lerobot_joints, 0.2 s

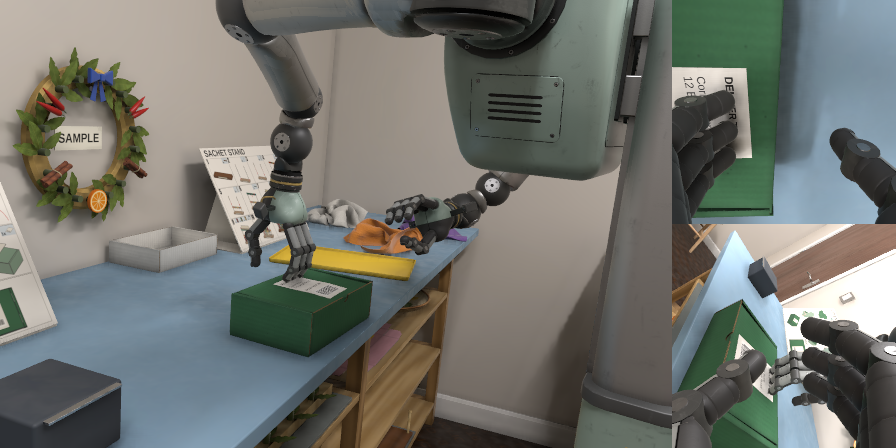R joints 36 87 -93 109 10 59 64, 329 -249 184, 15 99 -7, 38 1 92, 25, tips 0 -22 145, 23 21 147, 0 20 147, -23 21 147. L joints 92 -11 -117 70 -65 6 -3, 521 -104 99, 7 1 -100, 100 7 7, 66, tips 0 43 145, 23 -42 147, 0 -41 147, -23 -43 147. Torso joints 830. Base. Camera -129 791 391, 50 -85 -18, -85 -52 8
{"right_j1.pos": 35.7, "right_j2.pos": 87.3, "right_j3.pos": -93.4, "right_j4.pos": 109.2, "right_j5.pos": 10.2, "right_j6.pos": 59.3, "right_j7.pos": 63.6, "right_grip.pos": 20, "right_thumb_x.pos": 0.0, "right_thumb_y.pos": -22.1, "right_thumb_z.pos": 145.5, "right_index_x.pos": 23.0, "right_index_y.pos": 20.6, "right_index_z.pos": 146.8, "right_middle_x.pos": 0.0, "right_middle_y.pos": 20.5, "right_middle_z.pos": 146.9, "right_ring_x.pos": -23.0, "right_ring_y.pos": 20.7, "right_ring_z.pos": 147.0, "left_j1.pos": 91.6, "left_j2.pos": -11.4, "left_j3.pos": -116.8, "left_j4.pos": 70.0, "left_j5.pos": -64.9, "left_j6.pos": 6.2, "left_j7.pos": -2.9, "left_grip.pos": 53, "left_thumb_x.pos": 0.0, "left_thumb_y.pos": 42.7, "left_thumb_z.pos": 144.9, "left_index_x.pos": 23.0, "left_index_y.pos": -42.5, "left_index_z.pos": 147.3, "left_middle_x.pos": 0.0, "left_middle_y.pos": -41.2, "left_middle_z.pos": 147.3, "left_ring_x.pos": -23.0, "left_ring_y.pos": -43.4, "left_ring_z.pos": 147.2, "t1.pos": 830.3, "forward.pos": 0.0, "left.pos": 0.0, "turn_left.pos": 0.0}

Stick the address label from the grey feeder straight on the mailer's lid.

{"right_j1.pos": 35.3, "right_j2.pos": 88.9, "right_j3.pos": -93.2, "right_j4.pos": 109.0, "right_j5.pos": 10.6, "right_j6.pos": 61.3, "right_j7.pos": 63.8, "right_grip.pos": 21, "right_thumb_x.pos": 0.0, "right_thumb_y.pos": -22.1, "right_thumb_z.pos": 145.4, "right_index_x.pos": 23.0, "right_index_y.pos": 21.5, "right_index_z.pos": 146.8, "right_middle_x.pos": 0.0, "right_middle_y.pos": 20.7, "right_middle_z.pos": 146.9, "right_ring_x.pos": -23.0, "right_ring_y.pos": 21.6, "right_ring_z.pos": 147.0, "left_j1.pos": 92.6, "left_j2.pos": -10.0, "left_j3.pos": -114.8, "left_j4.pos": 76.9, "left_j5.pos": -66.3, "left_j6.pos": 2.8, "left_j7.pos": 1.9, "left_grip.pos": 53, "left_thumb_x.pos": 0.0, "left_thumb_y.pos": 43.1, "left_thumb_z.pos": 144.9, "left_index_x.pos": 23.0, "left_index_y.pos": -41.9, "left_index_z.pos": 146.2, "left_middle_x.pos": 0.0, "left_middle_y.pos": -42.0, "left_middle_z.pos": 147.6, "left_ring_x.pos": -23.0, "left_ring_y.pos": -43.2, "left_ring_z.pos": 146.7, "t1.pos": 830.6, "forward.pos": 0.0, "left.pos": -0.1, "turn_left.pos": 0.0}
